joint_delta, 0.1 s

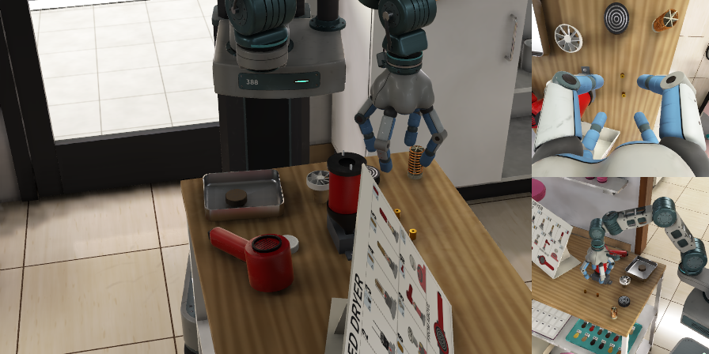R joints -3 -32 28 90 0 62 -24, 576 256 150, 1 0 -100, 52 86 1, 81, tips 0 -50 157, 50 0 158, 0 50 158, -50 0 157. Torso joints 587. Base. Camera 1844 56 901, -84 -2 -53, -1 100 -3

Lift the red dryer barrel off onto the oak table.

R506529477446490583479501t500500500i500500500m500500500r500500500 B500500500
